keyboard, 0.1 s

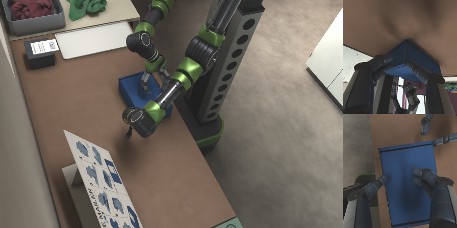R 83 1102 909, 11 91 -39, -91 -6 -41, 53, tips 0 -35 145, 12 34 146, -12 36 147. L 35 1137 771, 29 81 51, -90 5 43, 27, tips 0 22 146, 12 -22 147, -12 -21 147. Base. Camera 1223, 11 81 58, 99 -14 0

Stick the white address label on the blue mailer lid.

R> a25 r1 w14 k3 e1 j2 x8 thumb 0 6 -1 index 0 -2 -1 middle 0 -2 -1 L> d2 r13 s2 x10 thumb 0 -5 -3 index 0 5 -2 middle 0 5 -2
